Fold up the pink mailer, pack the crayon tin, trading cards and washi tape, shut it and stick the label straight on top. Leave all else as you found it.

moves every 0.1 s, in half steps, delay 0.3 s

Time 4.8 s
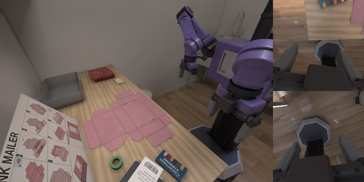C534 R574605421500600500468500595094e582520499 L567586315500600500468500595094e649523302

hold
R500494500 L500494500
R500482500e500482500 L500482500e500482500
R500464500e500464500 L500464500e500464500
R500446500e502448501 L500446500e500448500
R502436501e504442501 L502436501e501442503
R502436501e504442501 L502436501e501442503
R500440500e502444501 L500438500e501442503
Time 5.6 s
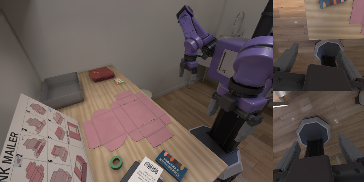C534 R574603421500600500468500595094e583518499 L567584315500600500468500595094e649521302

R500444500e500446500 L500444500e500444500
R500448500e498446499 L500448500e498446499
R500460500e494450498 L500462500e500452496
L500478500
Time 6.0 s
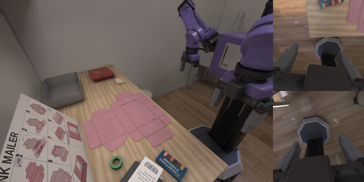C534 R574592421500600500468500595094e583509500 L567573315500600500468500595094e649511302

hold
hold
hold
hold
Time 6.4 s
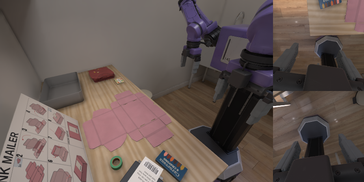C534 R574585421500600500468500595094e583501499 L567566315500600500468500595094e649503302

hold
R471492504498508510500
R437484509498516523500
R394472516497528537500e522486508
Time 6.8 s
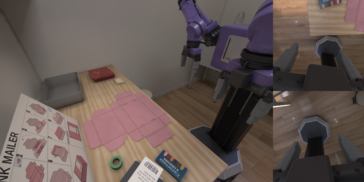C534 R574585421500600500468500595094e582500499 L567566315500600500468500595094e649503302

R366466521497536548500e524482505
R349458522497540554500e521480495
R342456524496542556500e518478485
R341454526496542556500e514476475
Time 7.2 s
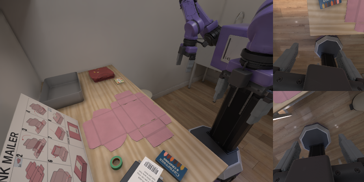C534 R563582423487599500478498597094e584499500 L567566315500600500468500595094e649503302

R343454527496540556500e509476465
R361458525498536552500e504480461
R385464521498530544500
R427476513498520529500
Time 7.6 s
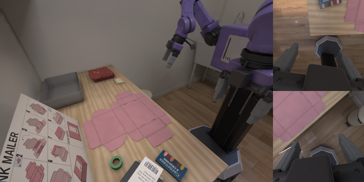C534 R541576426462592503499496600094e587496499 L567566315500600500468500595094e649503302

hold
hold
R497498501
hold
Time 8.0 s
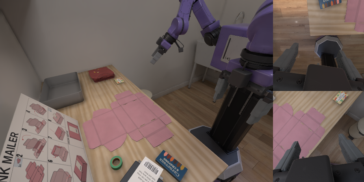C534 R520570430441580511518500598094e588493493 L567566315500600500468500595094e649503302

hold
B500500497
B500500488
B500500474
L499498504 B500500460
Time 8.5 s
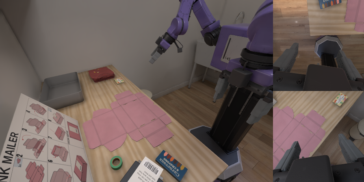C534 R520570430440579512519500598094e588493493 L567566315500600500468500595094e649503302

R498500506 B500500448
B500500438
R500500504 L499500504 B500500430
B500500424
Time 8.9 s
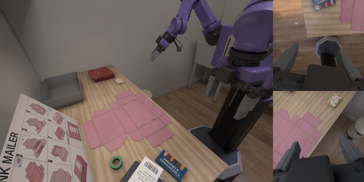C534 R521570439441579516525500597094e593493497 L560566321500600500475500597094e642503303

L499500502 B500500421
B500500420
B500500422
B500500426
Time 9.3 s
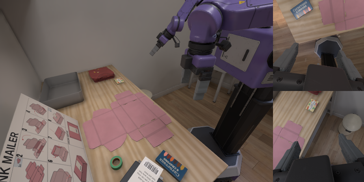C534 R527570467445579527544500590094e609493510 L543566343500600500494500600094e620503309

B500500433
B500500442
B500500453
L501500496 B500500465
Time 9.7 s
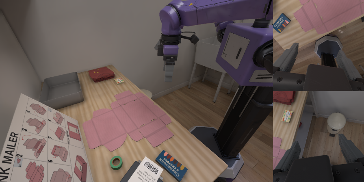C534 R542570496452579538562500578094e631493520 L529566372500600500516500599094e597503322

R499498497502500501500 B500500479
B502500492
R498498495 L500500496 B510500499
R497500497 B523500501
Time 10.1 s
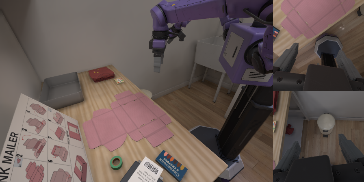C534 R554570513458579544573500568094e646493523 L524566392500600500530500595094e584503333

B537500501
B549500502
B558500502
B563500501
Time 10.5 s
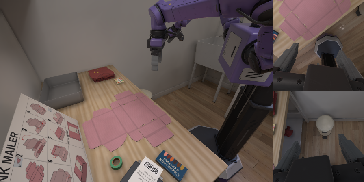C534 R554569514458578546574500567094e643493524 L523565394499600500531500595094e578503335

B563500501
B560500501
B554500501
B544500501
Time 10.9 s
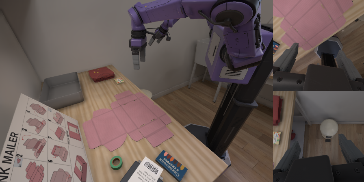C534 R529570522458579546574500568094e621493531 L498566401500600500531500595094e557503341

B530500501
B515500500
B504500504
B500500513
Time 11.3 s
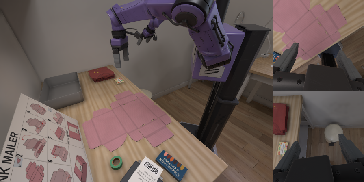C534 R507570529458579545574500568094e600493538 L477566408500600500531500595094e536503348

B499500527
R497502497 L499502497 B499500540
R493502497 L495504496 B499500551
R496500494 B499500561
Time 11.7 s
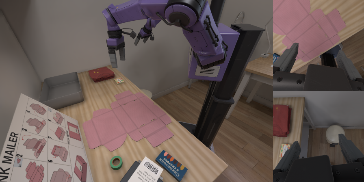C534 R504570529458579545573500568094e595493539 L474566408500600500530500595094e534503348

L504498495 B499500569
B499500575
B499500579
B499500581
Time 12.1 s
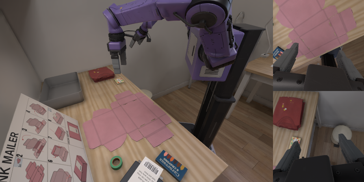C534 R491570512452579539563500578094e581493535 L479566388500600500516500599094e547503338

B499500581
B499500579
B498500574
B498500567
